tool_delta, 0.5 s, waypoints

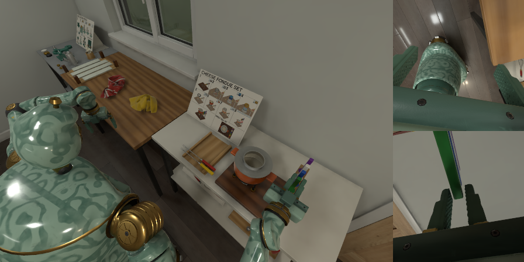R 312 558 270, 69 -5 73, -73 0 69, 20. L -525 686 650, 0 100 -1, 97 0 25, 110. Base. Camera 824, -3 75 67, 100 4 0

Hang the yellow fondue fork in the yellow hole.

R470535496500499500500 L500500500500501500500 B500500500
